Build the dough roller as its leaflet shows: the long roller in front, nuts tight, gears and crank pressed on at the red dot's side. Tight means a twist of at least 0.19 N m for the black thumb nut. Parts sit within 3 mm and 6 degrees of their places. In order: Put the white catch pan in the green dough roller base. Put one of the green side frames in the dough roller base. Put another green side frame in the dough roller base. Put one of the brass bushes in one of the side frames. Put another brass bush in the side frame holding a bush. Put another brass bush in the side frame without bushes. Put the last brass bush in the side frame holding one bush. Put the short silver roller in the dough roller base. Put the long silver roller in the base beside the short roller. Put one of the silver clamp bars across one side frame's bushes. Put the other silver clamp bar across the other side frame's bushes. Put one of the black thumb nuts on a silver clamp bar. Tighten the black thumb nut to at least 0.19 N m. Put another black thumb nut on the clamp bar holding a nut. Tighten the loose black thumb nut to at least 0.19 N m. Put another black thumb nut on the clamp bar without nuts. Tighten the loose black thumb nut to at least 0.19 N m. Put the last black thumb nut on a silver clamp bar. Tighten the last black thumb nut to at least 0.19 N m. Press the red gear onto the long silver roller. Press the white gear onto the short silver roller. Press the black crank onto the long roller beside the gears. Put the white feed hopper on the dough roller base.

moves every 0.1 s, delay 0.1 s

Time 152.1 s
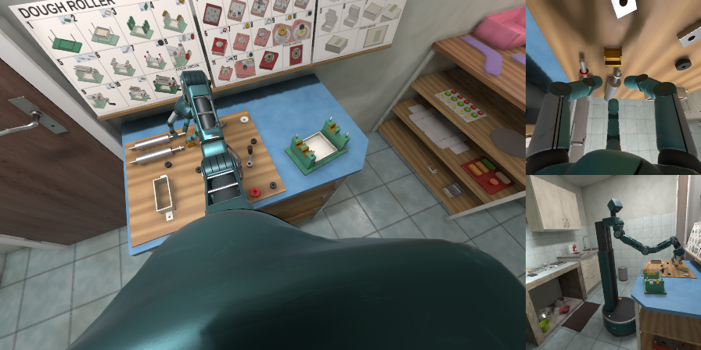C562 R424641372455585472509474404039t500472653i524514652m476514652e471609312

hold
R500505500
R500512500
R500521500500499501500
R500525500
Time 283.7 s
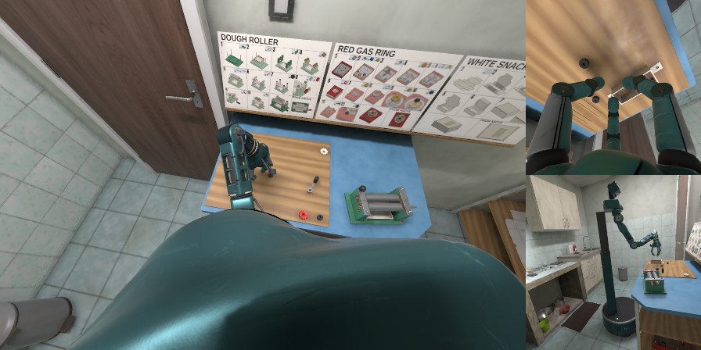C562 R492669347500600500402500482032t500476653i521512652m479512652e487636284

R495510520500488500500
R494511521500486500500
R495511522500486500500
R495511522501486500500
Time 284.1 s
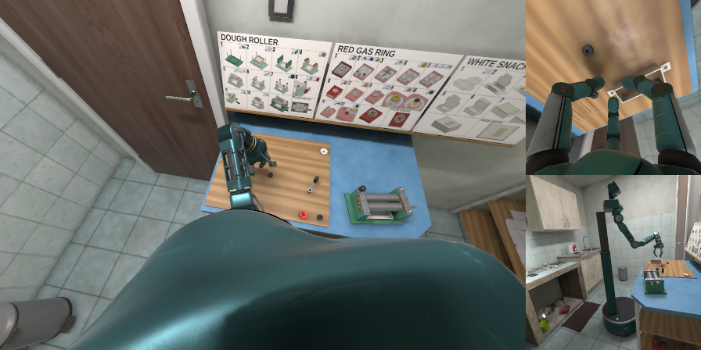C562 R490673354500600500406500466032t500476653i521512652m479512652e486634287

R495511522501487500500
R495511521501487500500
R495511521501486500500
R495511522500486500500
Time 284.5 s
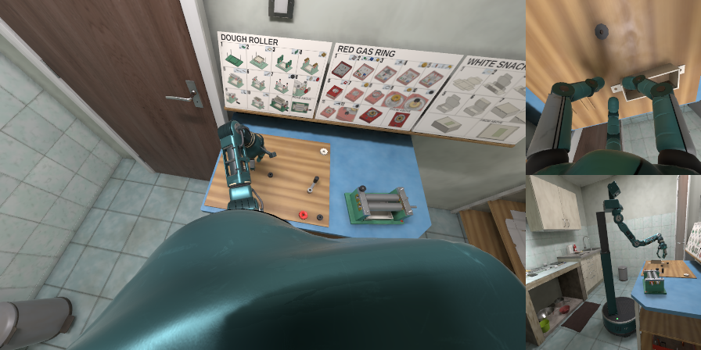C562 R488677363500600500414500449032t500476653i521512652m479512652e485632291

R495511522500486500500
R495510522501487501500
R495510520501487501500
R495509517501489500500
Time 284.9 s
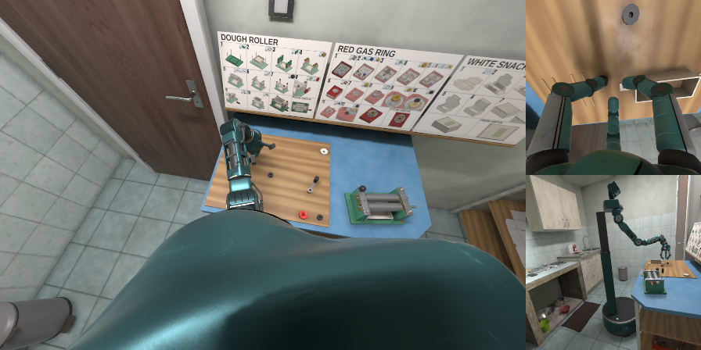C562 R486682372500600499426500433032t500476653i521512652m479512652e485628296

R496507513501492500500
R498504507501495500500
hold
hold
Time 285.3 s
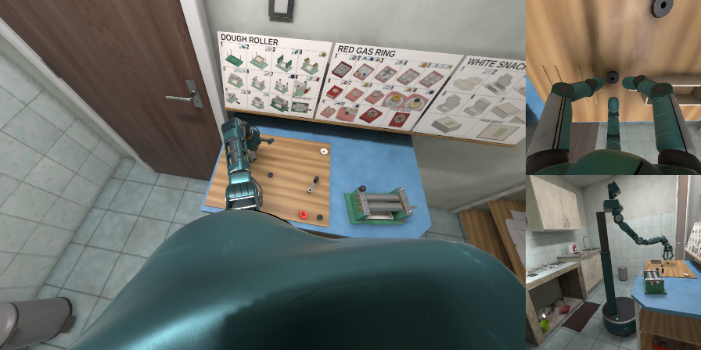C562 R485685378500600500435500424032t500476653i521512652m479512652e485625300

hold
hold
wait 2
R500505500
R500511500
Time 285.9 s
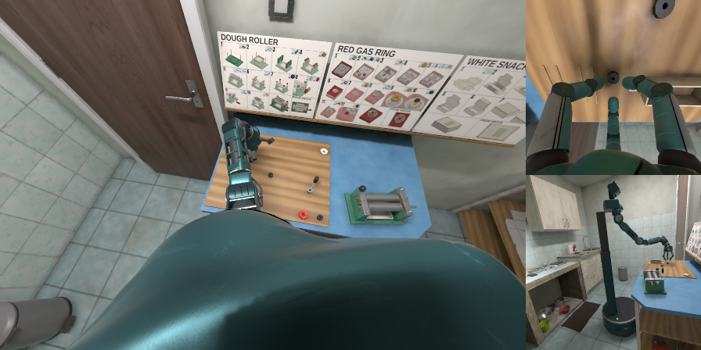C562 R485685378500600500435500424032t500476653i521512652m479512652e485625299

R500519500
R500523501
R500521500499500500500
R500514500
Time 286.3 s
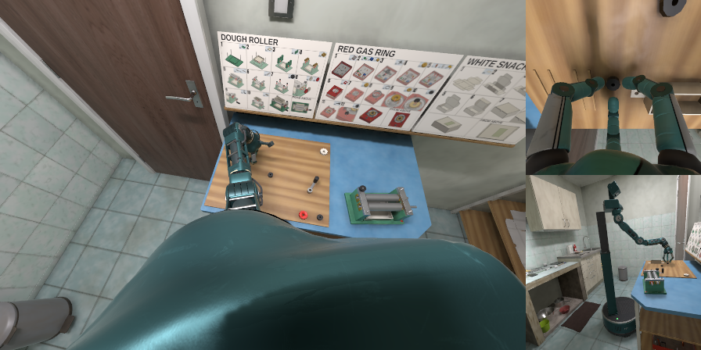C562 R485692378500600500435500424032t500476653i521512652m479512652e485625300

R500507500
hold
hold
Rt500503500i498499500m502499500
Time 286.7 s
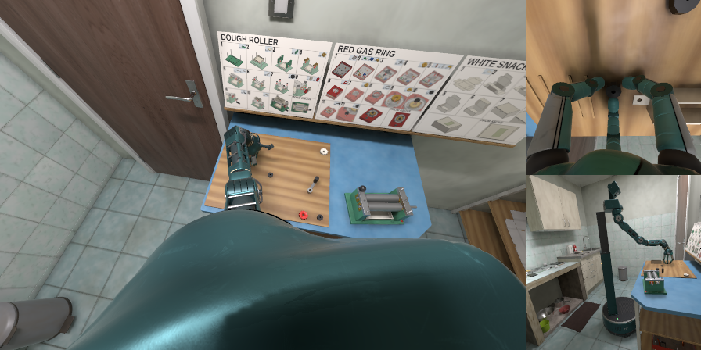C562 R485696378500600499435500424032t500476653i521512652m479512652e484623302

Rt500509500i493496500m507496500
Rt500511500i490494500m510494500
Rt500503499i497498499m503498499
Rt500506497i492496496m508495496
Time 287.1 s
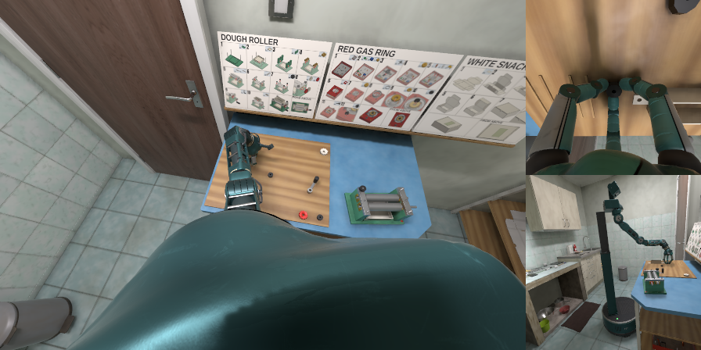C562 R485696378500600500435500424021t500483653i517510653m484509653e484624302

R500500500t500511493i486492491m514492491
Rt500513494i484491491m516491491
Rt500512494
Rt500511495
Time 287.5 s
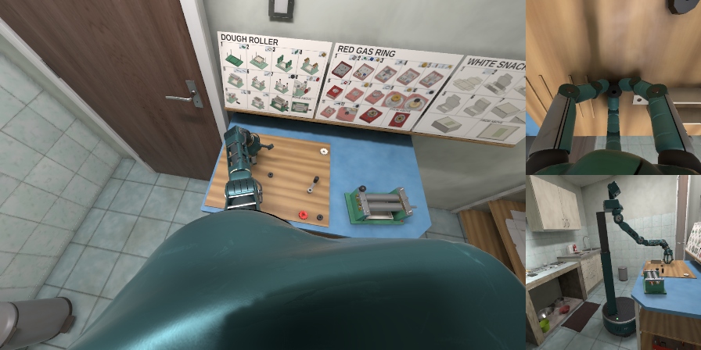C562 R485696378500600499435500424018t500483652i516509652m485509652e484624302

R500500500
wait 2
R500494500
R501488499
R507481495500502500500
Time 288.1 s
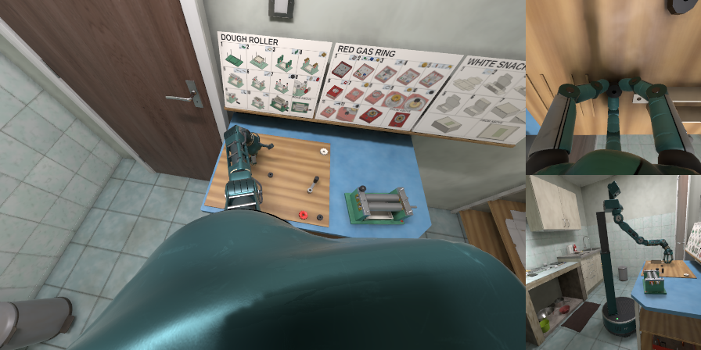C562 R485693378500600500435500424018t500483652i516509652m485509652e485624301

R515478490500503500500
R525481484500505500500
R532488480500506500500
R533493479500506500500
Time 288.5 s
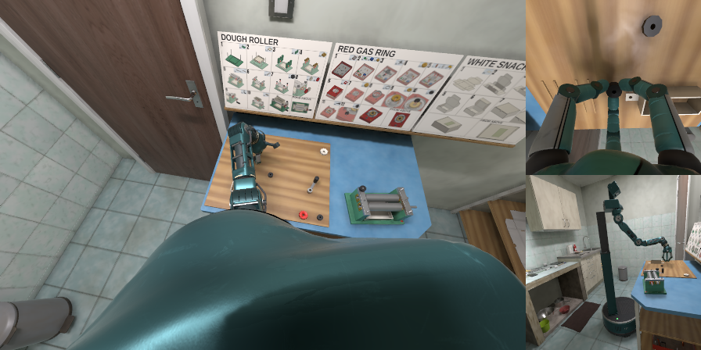C562 R492686374500600500431500427018t500483652i516509652m485509652e487628296

R530494481499505500500
R528494483499505499500
R527495484500505499500
R527495482500505500500
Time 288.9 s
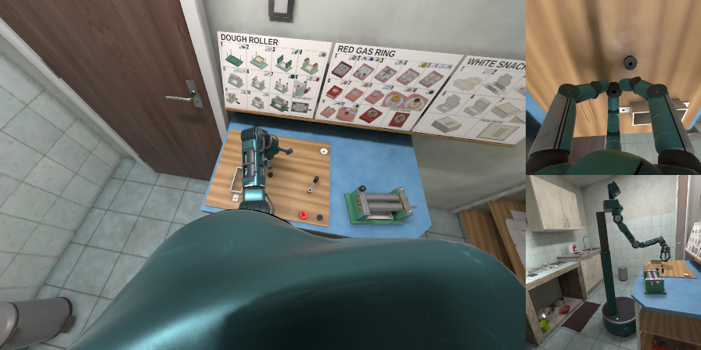C562 R505684366500600500426500433018t500483652i516509652m485509652e493633289

R528494482500506500500
R530493481499506500500
R530494481499506500500
R529494482500505500500
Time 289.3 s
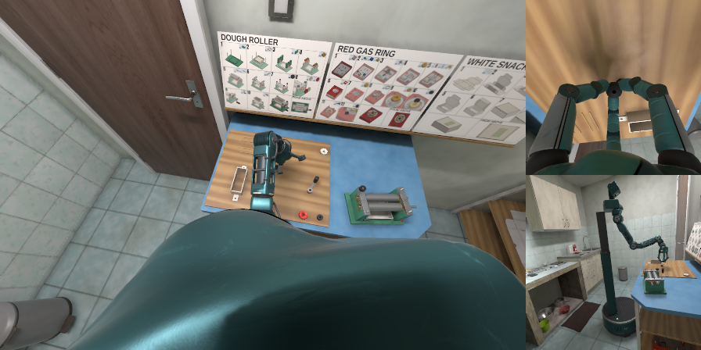C562 R516681358500600500421500439018t500483652i516509652m485509652e497636284

R527495483500505499500
R526494483500505499500
R527494483499505500500
R528494482499505500500
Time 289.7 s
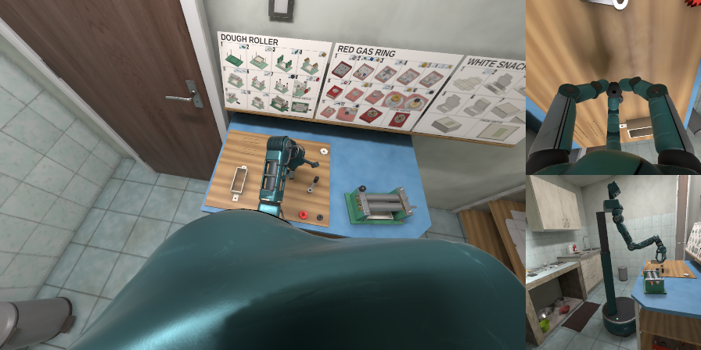C562 R528679351500600500416500445018t500483652i516509652m485509652e500638279

R530494482500506500500
R529494481500506500500
R529494481500505500500
R527494482500505499500
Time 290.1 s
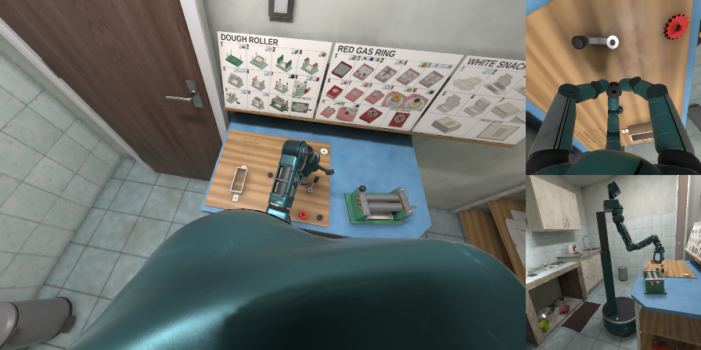C562 R539676343499600500412500452018t500483652i516509652m485509652e504639276

R527494483500505499500
R527494483499505500500
R528494483499505500500
R529493482500506499500
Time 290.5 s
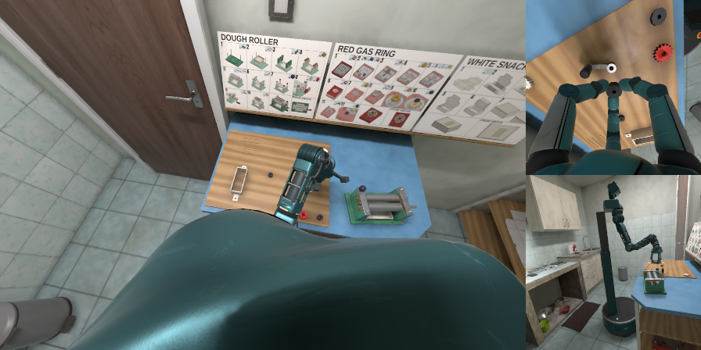C562 R551674336500600500409499458018t500483652i516509652m485509652e507639273

R530493481500506499500
R529494481500505500500
R528494483500505500500
R527494483500505500500
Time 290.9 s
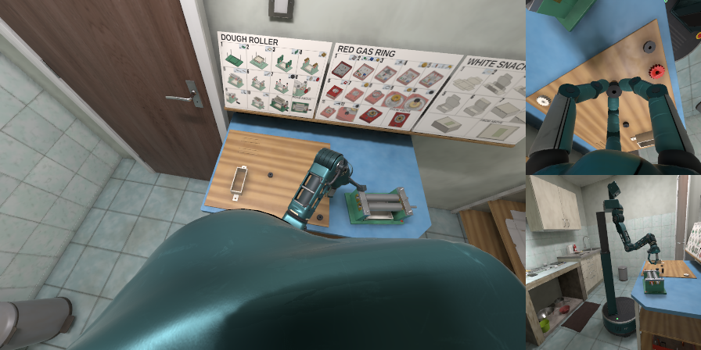C562 R563671328500600500406500465018t500483652i516509652m485509652e511639272

R526494483499505500500
R527494482499505499500
R529494482500506499500
R530494481500506499500
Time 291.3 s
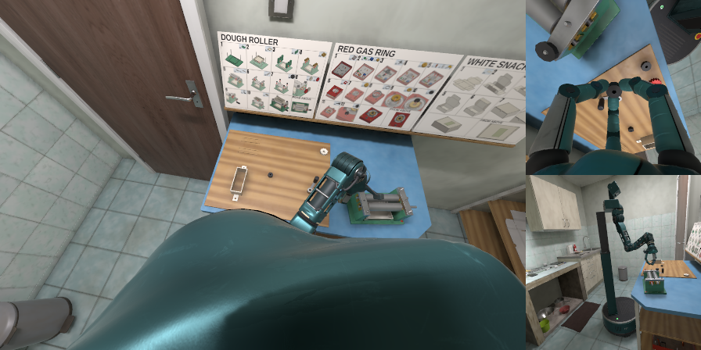C562 R574669321500600500404500473018t500483652i516509652m485509652e516638271

R529494481500506500500
R528494483500505500500t500510495i485490491m515492492
R527494483500505500500
R530493481500506500500
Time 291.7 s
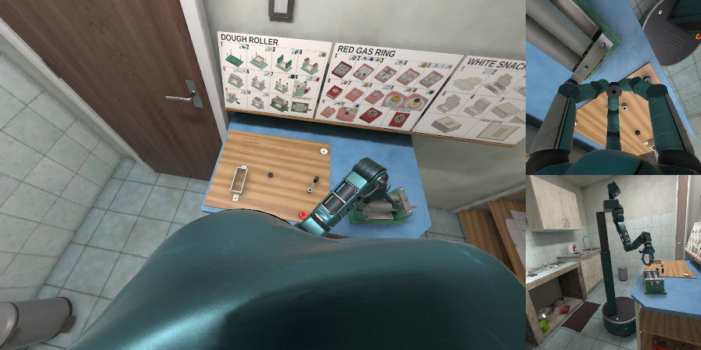C562 R586667314500600500402500480018t500483652i516509652m485509652e522636271

R532493480500506499500
R524500484500504499500
R514507491500502500500
R505507497500501500500
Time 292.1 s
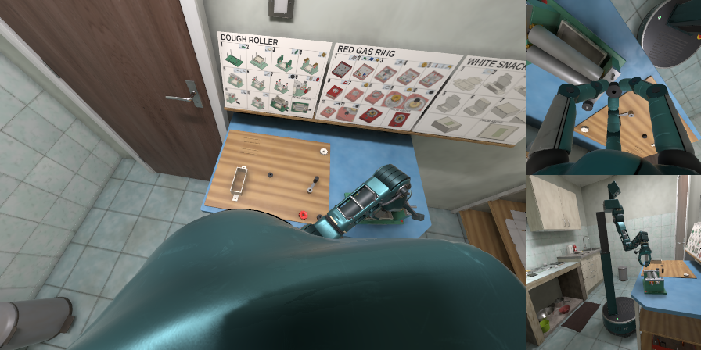C562 R597666307500600500401500487018t500483652i516509652m485509652e529634270

R501503499
hold
hold
hold
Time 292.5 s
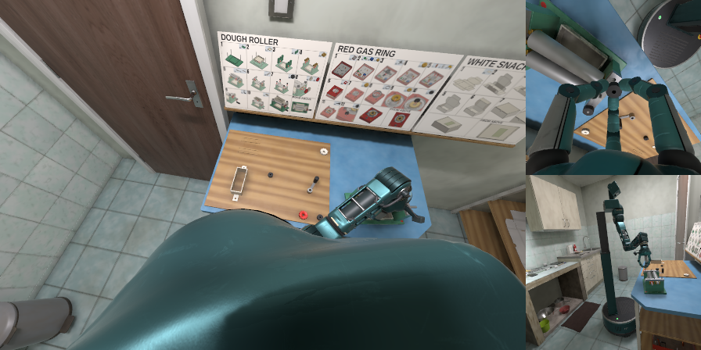C562 R598667306500600500401500488018t500483652i516509652m485509652e529634270

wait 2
R500502501
R501503501
R501504500i485490491m515492492
R500503500
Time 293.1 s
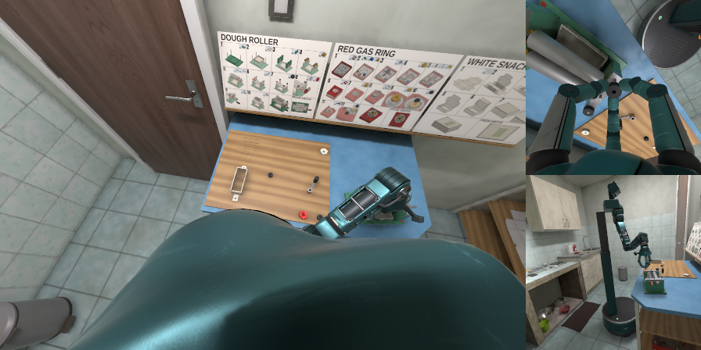C562 R598668306500600500401500488018t500483652i516509652m485509652e529634270

R500504500i485490491m515492492
R500504500i485490491m515492492
R500504500i485490491m515492492
R499503500i485490491m515492492
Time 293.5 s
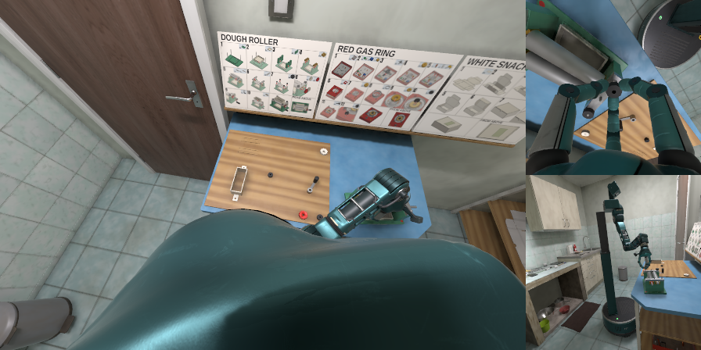C562 R598669306500600500401500488018t500483652i516509652m485509652e529634269

Ri485490491m515492492
Ri485490491m515492492
Ri485490491m515492492
Ri485490491m515492492
R500500500i485490491m515492492
R500503500i485490491m515492492
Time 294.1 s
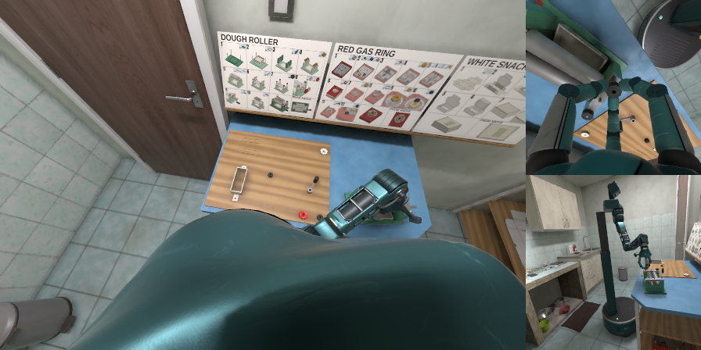C562 R598670306500600500401500488018t500483652i516509652m485509652e529634269

R500505500i485490491m515492492
R500506499i485490491m515492492
R500505500i485490491m515492492
R500503500i485489491m515492492
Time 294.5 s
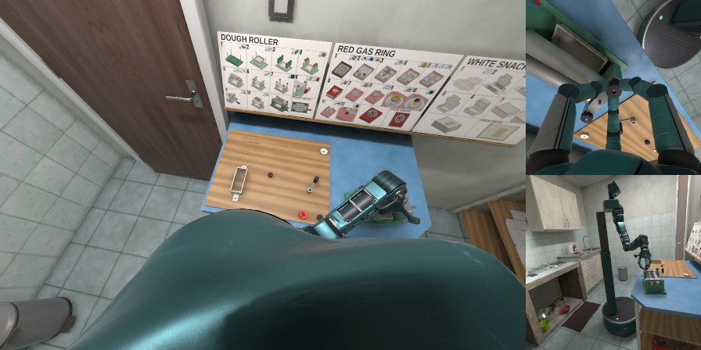C562 R598672306500600500401500488018t500483652i516509652m485509652e528634269

Ri485489491m515492492
Ri485489491m515492492
Ri485489491m515492492
R500501500500503501500t500513494i482488489m518490490
R500501500500516500500t500520489i474483481m526485482
